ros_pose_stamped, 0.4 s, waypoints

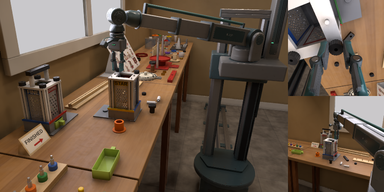R 549 -616 219, 0 0 -100, -25 -97 0, 25. Base. Camera 1564 -239 508, -90 -22 -37, -24 97 2
pose: {position: {x: 0.5486, y: -0.6160, z: 0.2189}, orientation: {x: -0.992, y: 0.127, z: 0.002, w: 0.002}}
gripper: {position: 0.0247}
base: {forward: 0.0000, left: 0.0000, turn_left: 0.000}

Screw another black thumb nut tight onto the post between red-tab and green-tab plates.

pose: {position: {x: 0.5486, y: -0.6160, z: 0.2188}, orientation: {x: -0.774, y: 0.634, z: 0.002, w: 0.001}}
gripper: {position: 0.0212}
